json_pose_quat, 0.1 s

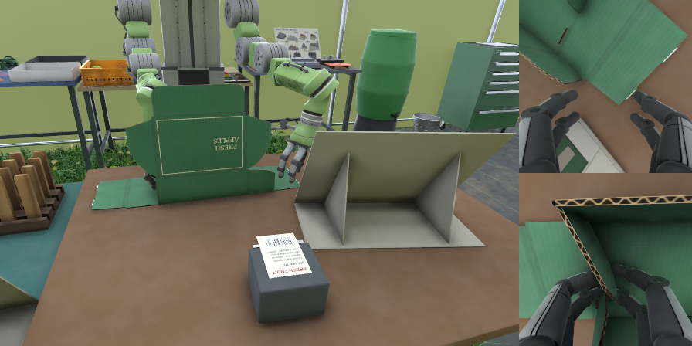R 633 -80 13, 1 0 -100, -11 99 0, 0, tips 18 0 142, 18 15 142, -18 6 142, -18 -10 143. L 667 294 51, 9 -21 -97, -68 70 -22, 79, tips 19 48 147, 18 -48 147, -18 -48 147, -18 47 147. Base. Camera 1495 39 486, -88 16 -45, 16 99 3
{"right": {"position": [0.633, -0.080, 0.013], "rotation": [0.002, -0.056, 0.998, -0.002], "gripper": 0.000, "thumb": [0.018, 0.000, 0.142], "index": [0.018, 0.015, 0.142], "middle": [-0.018, 0.006, 0.142], "ring": [-0.018, -0.010, 0.143]}, "left": {"position": [0.667, 0.294, 0.051], "rotation": [0.002, -0.366, 0.923, -0.117], "gripper": 0.079, "thumb": [0.019, 0.048, 0.147], "index": [0.018, -0.048, 0.147], "middle": [-0.018, -0.048, 0.147], "ring": [-0.018, 0.047, 0.147]}, "base": [0.000, 0.000, 0.000]}

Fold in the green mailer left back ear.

{"right": {"position": [0.631, -0.077, -0.002], "rotation": [0.000, -0.053, 0.999, 0.000], "thumb": [0.018, 0.006, 0.139], "index": [0.018, 0.012, 0.143], "middle": [-0.018, 0.002, 0.140], "ring": [-0.018, -0.006, 0.142]}, "left": {"position": [0.676, 0.251, 0.038], "rotation": [0.000, -0.430, 0.894, -0.126]}}
